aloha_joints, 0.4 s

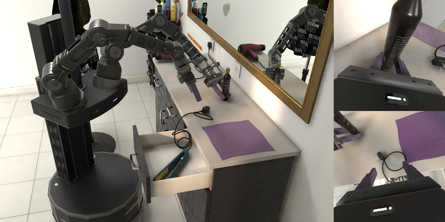R joints -41 53 -6 73 -9 43 -5, 577 207 948, 28 30 -91, 73 -69 -1, 85. L joints 59 45 19 84 60 34 -126, 634 485 826, 79 -30 -53, -35 -94 0, 38. Torso joints 527. Camera 1185 -1046 1692, -45 73 -52, 85 53 0
[1.026, 0.784, 0.324, 1.469, 1.048, 0.594, -2.201, 0.34, -0.722, 0.917, -0.102, 1.272, -0.166, 0.757, -0.084, 0.78, 0.527]

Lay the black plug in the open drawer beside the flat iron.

[1.025, 0.785, 0.324, 1.469, 1.048, 0.594, -2.200, 0.00, -0.799, 1.119, -0.140, 1.027, -0.169, 0.812, 0.066, 0.78, 0.527]
